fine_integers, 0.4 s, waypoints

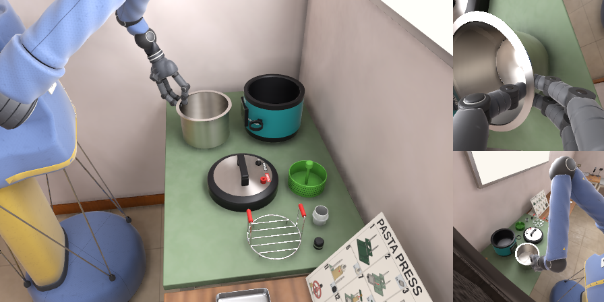R 570 24 143, 33 -29 -90, -69 58 -44, 0, tips 0 -12 176, 15 9 177, -15 10 178. Base. Camera 393 -1173 916, 21 72 -66, 95 -31 -3
57045,2397,14295,-12216,26214,-6109,0,0,-1192,17609,1517,923,17736,-1517,978,17759,0,0,0

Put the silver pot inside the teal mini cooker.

57138,2392,15065,-12202,26170,-6209,0,0,1977,15664,1517,-1433,16481,-1517,-1460,16491,1,1,2
